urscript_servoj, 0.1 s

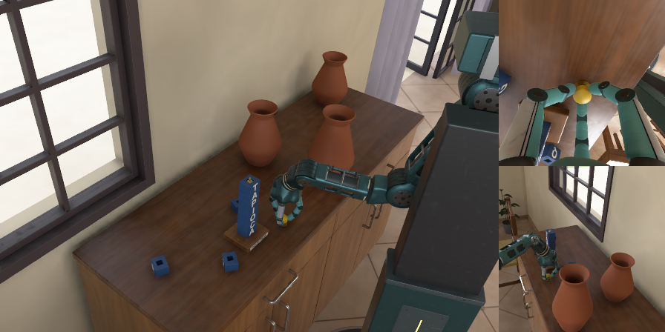R joints -92 12 84 -25 -64 -140, 106 429 31, 0 0 -100, -55 -83 0, 26, tips 0 -20 153, 19 11 153, -19 11 152. Torso joints 841. Base. Camera -996 283 1094, 77 19 -61, 27 -96 5
servoj([-1.6076, 0.2107, 1.4653, -0.4321, -1.1142, -2.4359])
rq_move(210)
set_thumb([0.000, -0.020, 0.153])
set_index([0.019, 0.011, 0.153])
set_middle([-0.019, 0.011, 0.152])
set_torso([0.841])
set_base([0.000, 0.000, 0.0000])

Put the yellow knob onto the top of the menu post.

rq_move(240)
set_thumb([0.000, -0.005, 0.144])
set_index([-0.002, -0.001, 0.140])
set_middle([0.001, 0.000, 0.140])
